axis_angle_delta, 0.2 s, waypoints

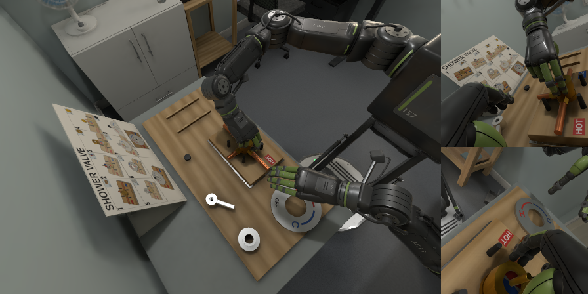R 465 -314 94, 0 0 -100, -19 98 0, 62, tips 16 8 124, 23 85 125, 7 85 125, -10 40 66, -21 39 60. L 463 -114 149, 8 -44 -89, -56 72 -41, 96, tips 15 12 123, 21 -106 124, 4 -106 125, -13 -107 122, -28 -104 102. Camera 707 -55 720, -22 -41 -88, -81 58 -7

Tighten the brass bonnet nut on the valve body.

right position: 0.0 0.0 0.0; rotation: -0.01 0.01 1.00 20.0; gripper: 4.9; thumb: 0.0 0.2 0.0; index: 0.0 -0.9 0.0; middle: 0.0 -0.9 0.0; ring: 0.0 0.1 -0.1; little: 0.0 0.0 0.0
left position: 0.0 0.0 0.0; rotation: -0.45 0.86 0.25 0.5
